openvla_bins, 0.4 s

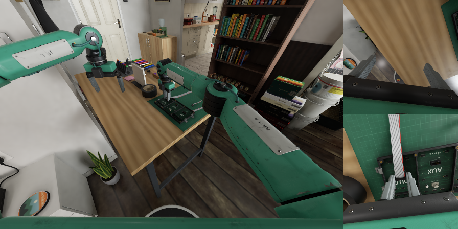R -33 -115 773, 2 71 70, 65 52 -55, 25. L -294 -121 547, 0 73 69, 100 1 0, 110. Camera 483, 0 -73 -69

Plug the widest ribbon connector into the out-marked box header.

128 130 130 127 128 128 0 128 128 128 128 128 128 255
